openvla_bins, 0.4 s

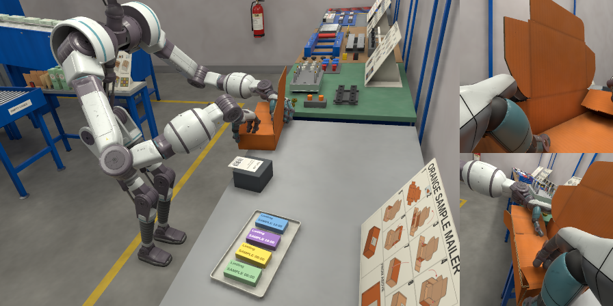R 63 -82 1495, 3 71 71, 70 -52 49, 63, tips 21 18 153, 30 97 155, 6 106 154. L 250 -160 1656, -2 95 -30, -65 21 72, 35, tips 28 -32 152, 29 -89 156, 6 -86 154. Base. Camera 1565, -10 -85 -51

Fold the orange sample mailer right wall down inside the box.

154 138 120 82 77 81 113 128 131 128 128 126 128 127 128 128 128 128 128 128 128 128 82 128 128 128 128 128 128 128 128 128 128 128 128
